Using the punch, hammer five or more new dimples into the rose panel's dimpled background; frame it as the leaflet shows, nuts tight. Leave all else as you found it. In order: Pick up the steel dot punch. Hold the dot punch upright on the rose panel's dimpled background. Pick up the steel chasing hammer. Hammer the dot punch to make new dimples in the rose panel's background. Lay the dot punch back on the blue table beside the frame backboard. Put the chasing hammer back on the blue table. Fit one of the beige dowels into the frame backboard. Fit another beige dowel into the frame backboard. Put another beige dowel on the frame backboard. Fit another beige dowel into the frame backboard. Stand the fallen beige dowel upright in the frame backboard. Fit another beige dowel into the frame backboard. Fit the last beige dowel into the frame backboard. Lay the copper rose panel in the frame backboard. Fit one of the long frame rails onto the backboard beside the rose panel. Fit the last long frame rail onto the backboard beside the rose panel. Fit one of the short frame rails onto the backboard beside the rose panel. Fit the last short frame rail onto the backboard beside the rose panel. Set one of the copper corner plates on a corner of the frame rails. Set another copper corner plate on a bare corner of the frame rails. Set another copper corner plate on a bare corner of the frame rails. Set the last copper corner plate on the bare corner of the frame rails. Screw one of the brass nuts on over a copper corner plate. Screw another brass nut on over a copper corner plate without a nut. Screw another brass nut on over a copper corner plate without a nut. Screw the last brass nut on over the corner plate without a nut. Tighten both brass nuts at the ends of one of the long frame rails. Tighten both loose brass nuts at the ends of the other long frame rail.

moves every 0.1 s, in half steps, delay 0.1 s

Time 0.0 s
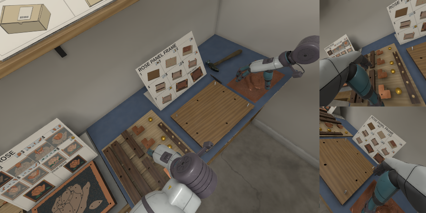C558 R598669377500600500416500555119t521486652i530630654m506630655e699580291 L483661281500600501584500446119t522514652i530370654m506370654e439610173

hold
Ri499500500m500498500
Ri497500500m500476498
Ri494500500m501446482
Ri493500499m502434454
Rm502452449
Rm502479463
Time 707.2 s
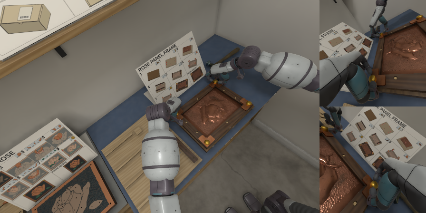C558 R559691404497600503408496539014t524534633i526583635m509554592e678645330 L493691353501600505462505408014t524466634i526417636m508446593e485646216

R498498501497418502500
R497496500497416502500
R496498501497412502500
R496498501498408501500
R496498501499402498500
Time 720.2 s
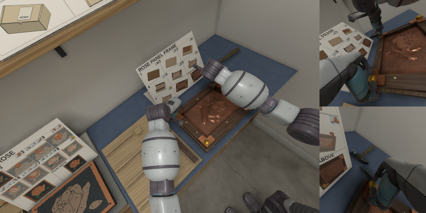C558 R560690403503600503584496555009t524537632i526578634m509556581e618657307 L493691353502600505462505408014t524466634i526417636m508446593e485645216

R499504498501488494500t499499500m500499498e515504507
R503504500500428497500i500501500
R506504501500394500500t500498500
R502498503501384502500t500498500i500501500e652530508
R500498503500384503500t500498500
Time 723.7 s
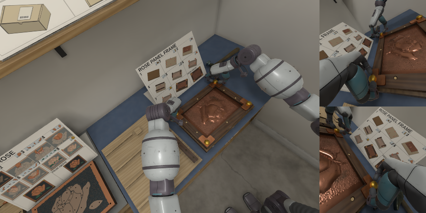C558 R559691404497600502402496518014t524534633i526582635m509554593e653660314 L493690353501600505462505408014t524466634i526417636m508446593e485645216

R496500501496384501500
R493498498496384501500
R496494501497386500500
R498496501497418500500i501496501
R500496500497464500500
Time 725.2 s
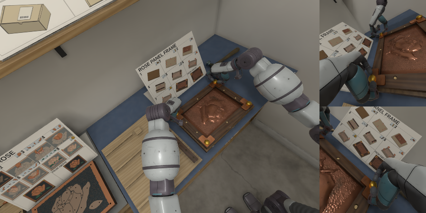C558 R560690404496600502435496576008t523537633i527578634m509554584e646669297 L493691353502600505462505408014t524466634i526417636m508446593e485646216

R500506497503600498500t502503499i500497499m500500496
R498506494502594496500m500501498e424502454
R498504494502588496500e458492496
R500506497502586496500t502501500i500497500m500501501e471484521
R500506497500588497500m500500502e464474539
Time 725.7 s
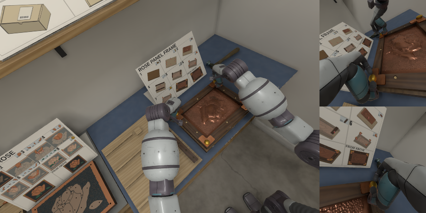C558 R560691404500600505515495599009t524538632i526579634m509555581e628669289 L493691353502600505462505408014t524466634i526417636m508446593e485646215

R496502495500594497500t501502500i500496499e457462556
R496502495499600496500e450450574
R496504495499602496500e447436586
R498502497499578496500t500501500i500498500e459444570
R499498498499538498500t500499500i500500501
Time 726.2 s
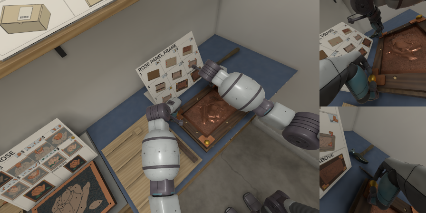C558 R560690403504600504584494554009t524538633i526579635m509555582e617657307 L493691353501600505462505408014t524466634i526417636m508446593e485645216

R502500499499482498500t500499500
R501500502499424498500t500499500i500501500e595536498
R504502502500392500500t500498500
R504500502500384503500t500497500i500501499e655530508
R500498503500384503500i500501499
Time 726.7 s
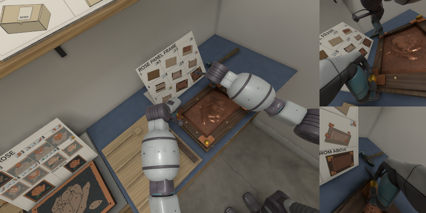C558 R560691403503600505535494593013t524535632i526581635m509555582e641663308 L493691353502600505462505408014t524466634i526417636m508446593e485646216

R498498504500384503500t500499500
R498500501500386503500i500501500m500500503e638472543
R501498502498390504500m500500504
R501498502496396505500m500500506
R500498503498406507500m500500506
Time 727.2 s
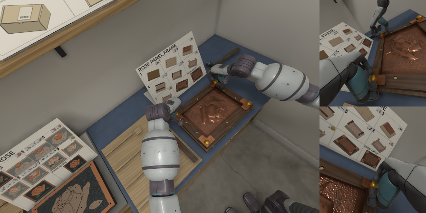C558 R559691404500600505438496578014t524534632i526582635m509554587e673654321 L493690353501600505462505408014t524466634i526417636m508446593e485645216

R498498504498412507500
R498498504498416504500m500500503
R498496504498420504500m500500502
R497496502497420502500
R497498502497418502500m500500501
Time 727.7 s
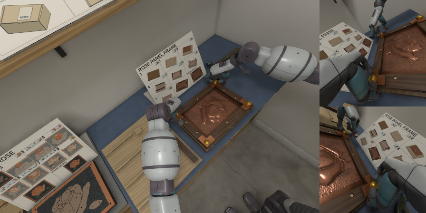C558 R559691404497600502401497512014t524534632i526582635m509554592e677640335 L493691353501600505462505408014t524466634i526417636m508446593e485645216

R496498501497414502500t501500501
R497498500498410501500
R496496501498402501500t500500501
R494496499499404498500t500501500i500499500
R494496499499438498500t499505500i500496501
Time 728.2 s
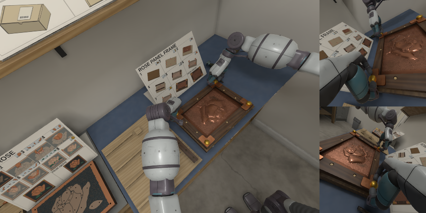C558 R559691404496600498426495433014t524534633i526582635m509554593e653628346 L493691353501600505462505408014t524466634i526417636m508446593e485645216

R497498500499482498500t500505500
R502500499499536498500t500500499i501496500
R503498500499580498500t500501499i500500499e600542474
R504500499500594500500t500503498i500498498m500500497
R503498500501590502500t501506498i500497498m500499496
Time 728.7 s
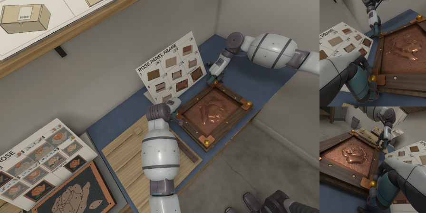C558 R559691404497600498406497465011t524535633i526579635m509554592e665633343 L493691353502600505462505408014t524466634i526417636m508446593e485646216

R500498500501586502500e581546451
R500498500502584503500t501505499i501495499m500500496
R502500499502582503500m500500496
R500500497502580503500m500500496
R500502497501578502500m500500496e508550450
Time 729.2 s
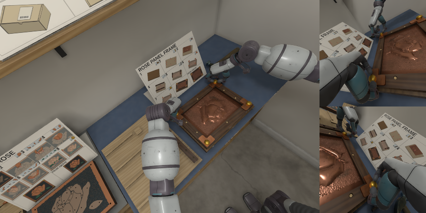C558 R559690404496600501409496540008t523537633i527578635m509554585e680643332 L493691353502600505462505408014t524466634i526417636m508446593e485645216

R500504497503578500500m500500496
R502506499503584500500t502506499i501494498m500500496
R500504497502594499500
R500504497503602498500t502505499m500501498
R502506496502610496500
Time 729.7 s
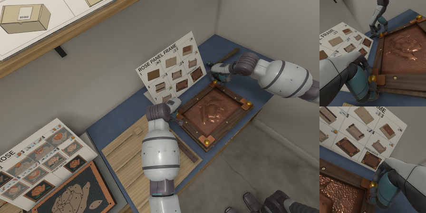C558 R560690404497600504467496594008t523538633i527579635m509554580e667658317 L493691353501600505462505408014t524466634i526417636m508446593e485646216

R502504496502614496500e368530455
R499504496502616496500m500501499
R496504495502616493500t503503500i500497499m500501500
R495506496501616494500e344472493
R492506496501610494500t502503500i500498500m500500502
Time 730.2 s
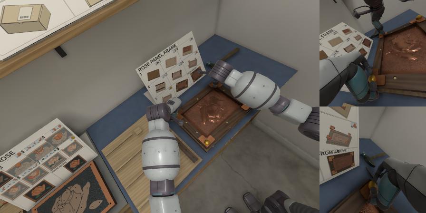C558 R560690403501600504567496574009t523537633i527577634m509556579e629660309 L493691353501600505462505408014t524466634i526417636m508446593e485646216

R495504496501570494500t500501500i500499500m500499500
R496504498501520494500t499500500i501500500m500500499
R503506500500458497500t499498500i500499500
R504504502499408498500i500501500e619538500
R504502502500386500500t500498500
